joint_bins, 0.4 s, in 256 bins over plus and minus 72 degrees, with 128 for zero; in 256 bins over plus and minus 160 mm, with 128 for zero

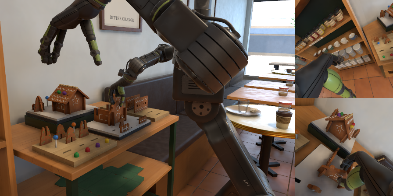R joints 78 58 -97 133 37 -86 100, 410 -217 924, 0 1 -100, 95 -32 0, 27, tips 15 26 124, 23 68 126, 7 68 125, -10 40 62, -21 39 56. L joints 98 101 -55 127 98 -92 28, 306 400 1188, 0 0 -100, -100 0 0, 96, tips 15 12 123, 21 -106 124, 4 -106 125, -13 -107 122, -28 -104 102. Torso joints 448. Base. Camera 11 958 1236, 20 -95 -22, -98 -21 2

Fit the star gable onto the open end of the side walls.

138 135 131 129 139 130 120 72 128 128 128 128 128 128 128 128 128 128 128 130 128 128 130 128 128 128 128 128 128 128 255 128 128 128 128 128 128 128 128 128 128 128 128 128 128 128 128 128 128 128
